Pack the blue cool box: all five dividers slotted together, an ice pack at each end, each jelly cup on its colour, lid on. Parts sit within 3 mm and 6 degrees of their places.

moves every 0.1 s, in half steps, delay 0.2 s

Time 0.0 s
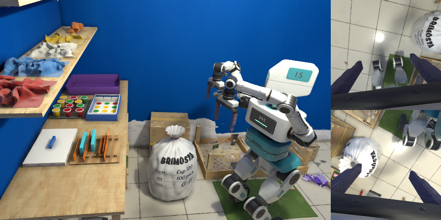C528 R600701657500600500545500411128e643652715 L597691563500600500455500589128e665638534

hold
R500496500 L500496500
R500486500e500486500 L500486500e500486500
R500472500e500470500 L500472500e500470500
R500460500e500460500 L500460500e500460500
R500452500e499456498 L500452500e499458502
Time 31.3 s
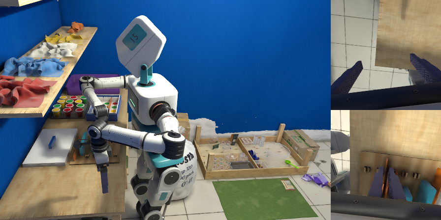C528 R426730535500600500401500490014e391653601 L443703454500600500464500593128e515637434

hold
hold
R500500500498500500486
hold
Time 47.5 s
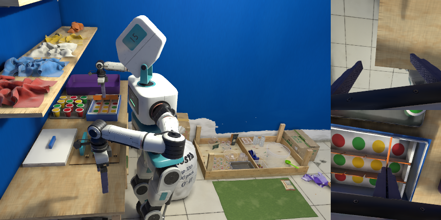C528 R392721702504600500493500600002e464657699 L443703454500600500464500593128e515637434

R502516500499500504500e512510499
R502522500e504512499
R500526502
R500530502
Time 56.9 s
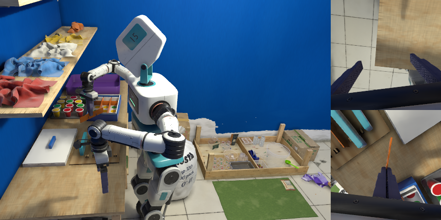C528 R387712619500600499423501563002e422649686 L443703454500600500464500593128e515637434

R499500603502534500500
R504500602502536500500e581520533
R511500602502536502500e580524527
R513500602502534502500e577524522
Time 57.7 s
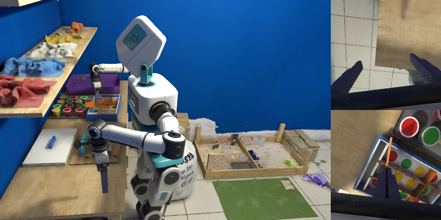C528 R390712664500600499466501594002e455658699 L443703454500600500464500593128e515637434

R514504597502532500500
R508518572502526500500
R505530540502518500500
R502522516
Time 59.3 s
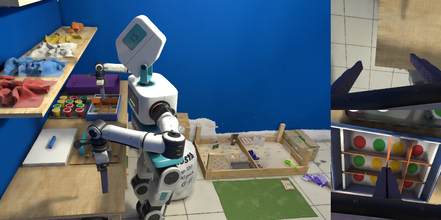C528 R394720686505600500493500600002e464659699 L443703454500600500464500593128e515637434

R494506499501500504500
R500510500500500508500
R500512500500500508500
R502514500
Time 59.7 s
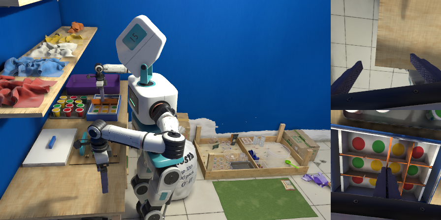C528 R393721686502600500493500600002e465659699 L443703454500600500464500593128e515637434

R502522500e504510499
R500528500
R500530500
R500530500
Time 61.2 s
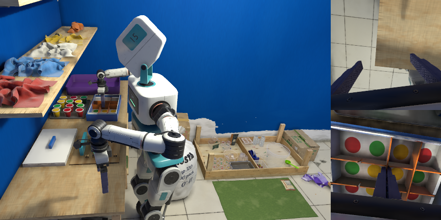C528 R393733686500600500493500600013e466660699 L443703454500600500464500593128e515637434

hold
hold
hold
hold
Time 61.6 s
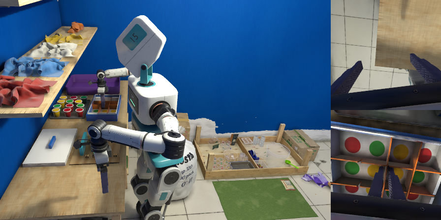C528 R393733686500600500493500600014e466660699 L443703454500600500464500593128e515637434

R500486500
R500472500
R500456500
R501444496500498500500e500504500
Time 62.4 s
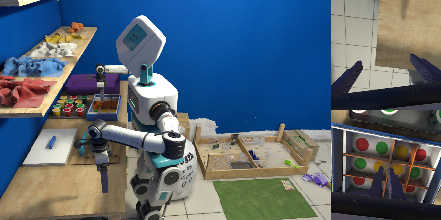C528 R392719679500600500486500599014e464660699 L443703454500600500464500593128e515637434

R487500398500464498500
R487500398498464498500
R487500398498466500500
R487500398498466500500
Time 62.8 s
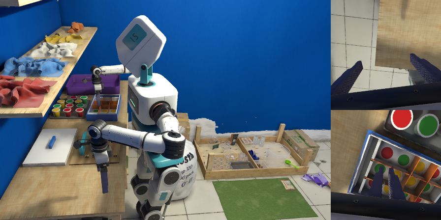C528 R389718658500600500461500592014e452656698 L443703454500600500464500593128e515637434

R489500398500464500500
R491500397500464500500
R495500397498466500500
R500500398498466500500
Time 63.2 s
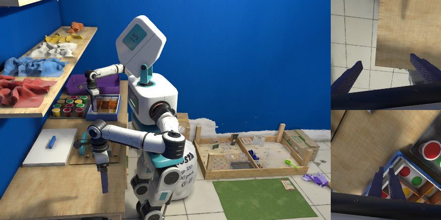C528 R387718635500600501438499579014e434652693 L443703454500600500464500593128e515637434

R506500398498466500500e423480450 Le498500500
R512500397498466500500e426476445
R516498400498464500500
R523500401500464498500
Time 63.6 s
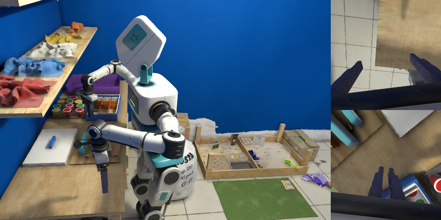C528 R388719613500600501420499560014e417648682 L443703454500600500464500593128e515637434

R529500403500466500500
R536500404498466500500
R545500408498466500500e449486421
R552498412498466500500e455486418
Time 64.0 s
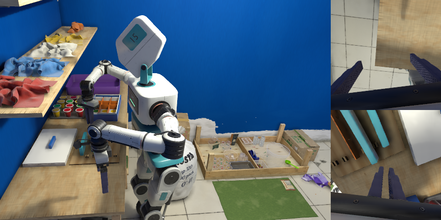C528 R394719591500600501407499536014e402646665 L443703454500600500464500593128e515637434

R556498414498464498500e460490415
R556500414498464498500e466490405
R557502415500466500500
R554502420500468500500
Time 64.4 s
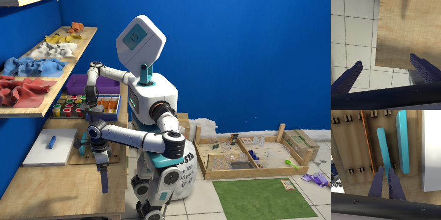C528 R406718572500600500401500510014e392643645 L443703454500600500464500593128e515637434

R541510437498474498500
R528520459498480498500
R514516480
hold
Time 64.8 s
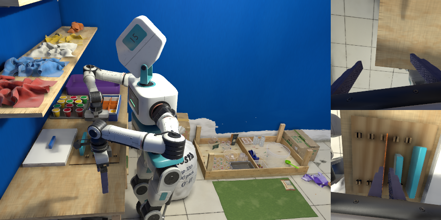C528 R415721558500600500401500490014e389643628 L443703454500600500464500593128e515637434

R500500500
hold
R498502500
R500514500500498500500
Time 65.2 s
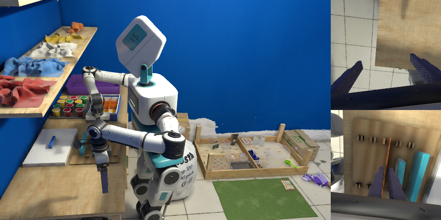C528 R415721557500600500401500489014e389644627 L443703454500600500464500593128e515637434

R500528500
R500538500
R500540500
R500538500
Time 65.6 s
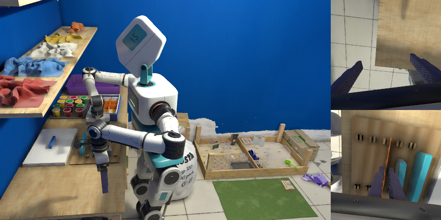C528 R415727557500600500401500488014e389647626 L443703454500600500464500593128e515637434

R498532500
R500518500
hold
R500500500
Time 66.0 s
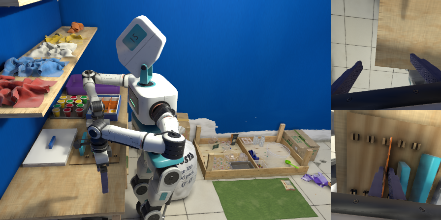C528 R415733557500600500401500488014e388651626 L443703454500600500464500593128e515637434

R498500500500500500486
hold
R500500500
hold
hold
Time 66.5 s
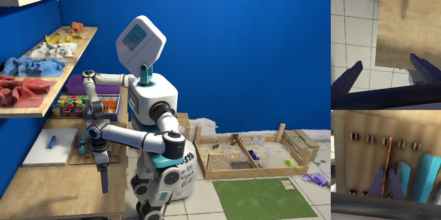C528 R415733557500600500401500488002e388651626 L443703454500600500464500593128e515637434

hold
R500490500
R500478500
R500464500
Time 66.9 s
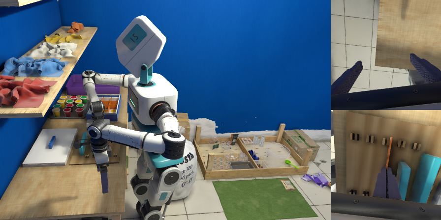C528 R415733557500600500401500488002e388650626 L443703454500600500464500593128e515637434

R500454500
R500444500e503466503
R498438502500502500500e504460509
R488440519500510500500
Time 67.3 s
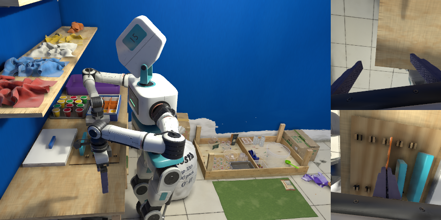C528 R415723557500600500401500488002e389645627 L443703454500600500464500593128e515637434

R474450541500518500500
R460470560500526500500
R453490572502532500500
R449500575502536500500
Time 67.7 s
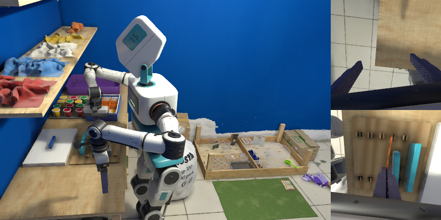C528 R410712565500600499400500501002e391640638 L443703454500600500464500593128e515637434

R450500577502536500500
R452500578500536500500
R456500580500536502500e541506581
R461500583502534502500e543508574
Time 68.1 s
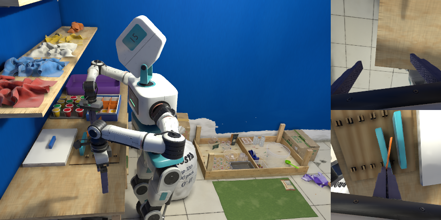C528 R399712582500600499404501528002e398642658 L443703454500600500464500593128e515637434

R464500584502534500500e549510571
R468502585502534500500
R472500586500534500500
R477498589500536500500
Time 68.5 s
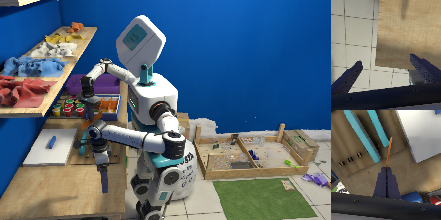C528 R391712601500600499415501552002e409645674 L443703454500600500464500593128e515637434

R481500590502536502500
R490500590502534502500
R496500591502534500500
R500500590502536500500
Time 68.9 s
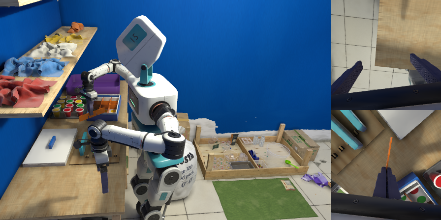C528 R388712620500600499432500573002e423649687 L443703454500600500464500593128e515637434

R506500591502536500500
R512500590502534500500
R514500589500534500500
R514500591500536500500e574524520
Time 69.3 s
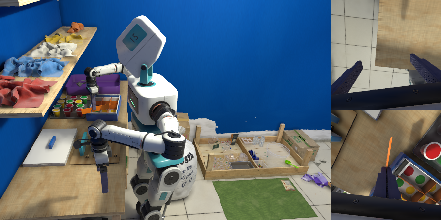C528 R389712640500600500453500588002e440654695 L443703454500600500464500593128e515637434

R516500591502536500500e569526515
R516502589502534500500
R515506585502532500500
R510518563502526500500
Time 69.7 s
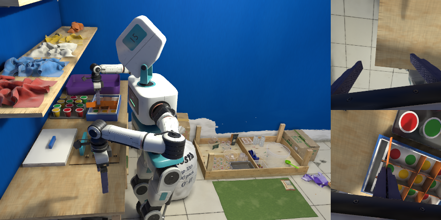C528 R392712660500600499479501598002e456659699 L443703454500600500464500593128e515637434

R506528534502518500500
R501522514502510500500
hold
hold
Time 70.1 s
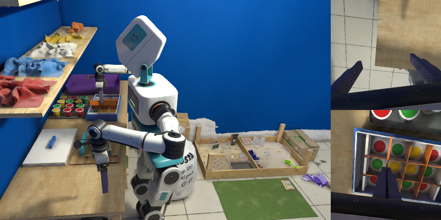C528 R394717669500600500494500600002e462660699 L443703454500600500464500593128e515637434

hold
R503504497499500496500
R505508497500498492500
R504514499500498492500
R500518500
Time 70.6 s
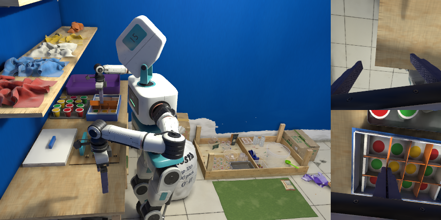C528 R395717669502600500494500600002e461659699 L443703454500600500464500593128e515637434

R494514499
R489506498
R494506499499500504500e504510499
R500510500500502510500
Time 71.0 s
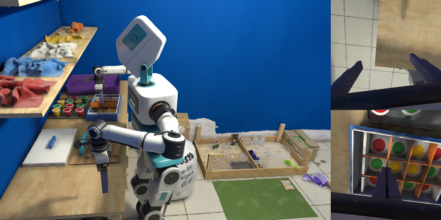C528 R394720669505600500493500600002e459658699 L443703454500600500464500593128e515637434

R500512500
R502514500499500504500
R502522502
R500528502
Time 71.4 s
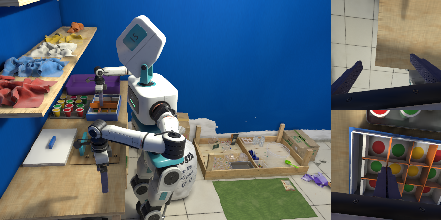C528 R394723669500600500494500600002e463660699 L443703454500600500464500593128e515637434

R500530500
R500530498
R500530500
R500526500
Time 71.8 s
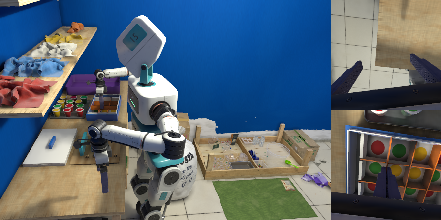C528 R394729669500600500493500600002e463660699 L443703454500600500464500593128e515637434

R500516500
hold
hold
hold
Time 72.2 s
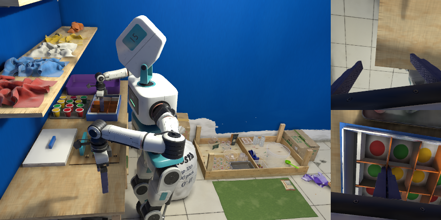C528 R394733669500600500493500600002e463659699 L443703454500600500464500593128e515637434

R500500500500500500512
hold
hold
hold
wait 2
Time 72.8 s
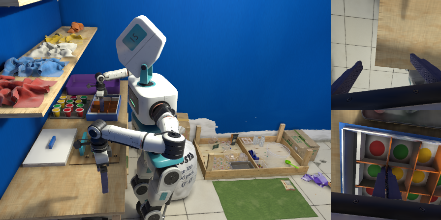C528 R394733669500600500493500600014e463659699 L443703454500600500464500593128e515637434

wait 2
R500488500
R500472500
R502454500e500508498
R501444496500498500500e498510498
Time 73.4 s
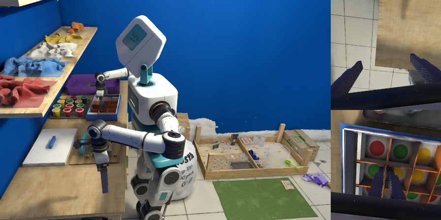C528 R394730669499600500493500600014e463659699 L443703454500600500464500593128e515637434

R497448478500490500500
R492458455500480498500
R488476437500472498500
R488494429500466500517
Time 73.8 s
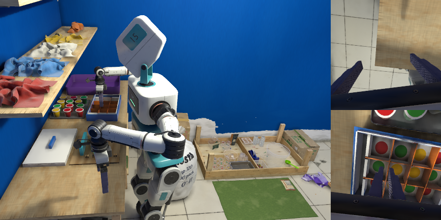C528 R393719664500600500486500599014e460659699 L443703454500600500464500593128e515637434

R487500425500464500500
R489500425500464500500
R489500425500464500500
R491500424500464500500
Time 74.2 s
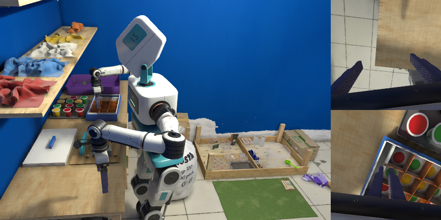C528 R390718648500600500460500592014e447656697 L443703454500600500464500593128e515637434

R493500424498464500500
R493500424498464500500
R495500423500464500500
R499500422500464500500
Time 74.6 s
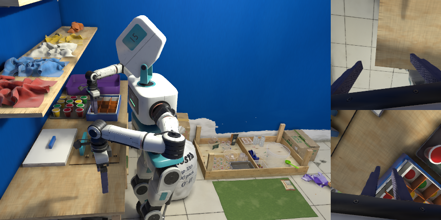C528 R389718631500600500437500577031e433652692 L443703454500600500464500593128e515637434

R501500424498464500500
R504500425498464500500e443482457
R506500425500464500500e440478450
R510498424500466500500e443480449
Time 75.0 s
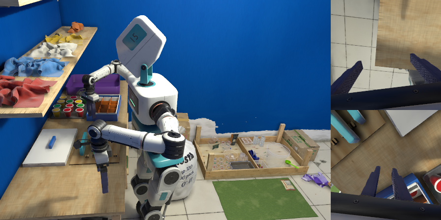C528 R389718615500600500418500557031e419649683 L443703454500600500464500593128e515637434

R514500425498466498500e449486448
R518500426498464498500e453486447
R523500427498464500500
R525500427500464500500
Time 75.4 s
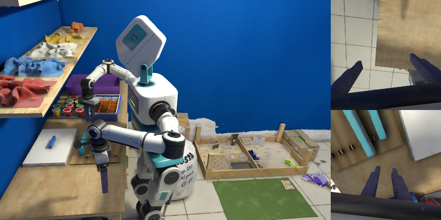C528 R391718598500600500406500533031e406645671 L443703454500600500464500593128e515637434

R527500428500464500500
R527500428498464500500
R527500428498464500500
R528502432500466500500
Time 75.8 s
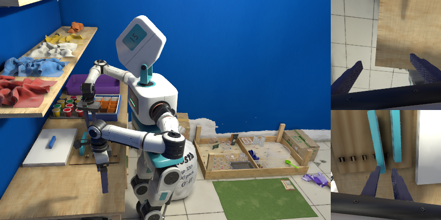C528 R397718582500600500400500506031e397643657 L443703454500600500464500593128e515637434

R521512448500472500500
R513520466498480498500
R507516484498490498500
hold
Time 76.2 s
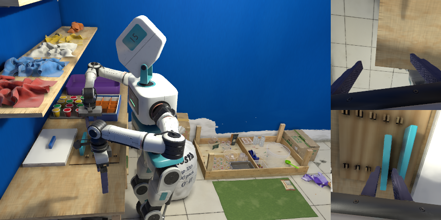C528 R402721571500600500401500484031e392644644 L443703454500600500464500593128e515637434

hold
hold
R498508500e500496502
R498518502
R500522500
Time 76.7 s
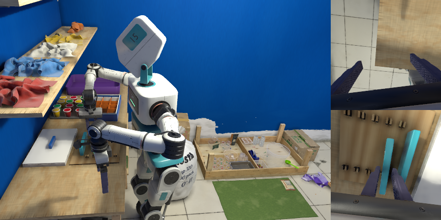C528 R402722570500600500401500483031e392644644 L443703454500600500464500593128e515637434

R500520500
R500512500
hold
R500502500500498500500
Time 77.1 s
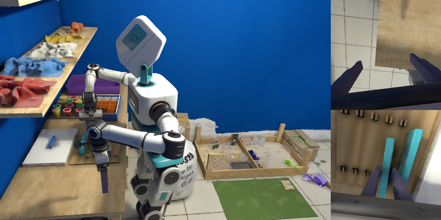C528 R402726570500600500401500483031e392646643 L443703454500600500464500593128e515637434

R500500500500498500469
hold
hold
hold
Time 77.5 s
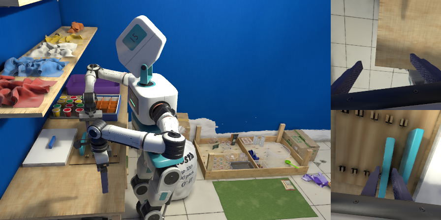C528 R402726570500600500402500482031e392646643 L443703454500600500464500593128e515637434

hold
hold
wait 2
R500490500
R500478500
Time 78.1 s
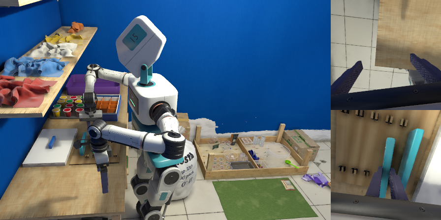C528 R402726570500600500402500482020e392646643 L443703454500600500464500593128e515637434

R500464500
R500452500
R500442500
R499438504500502500500
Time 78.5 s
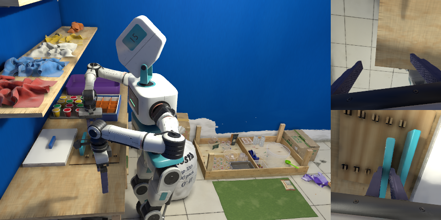C528 R402719570500600500402500482020e392643644 L443703454500600500464500593128e515637434

R490440527500510500500
R477448554500518500500
R469470581500526500500e537494582
R467490598502532500500e545508592
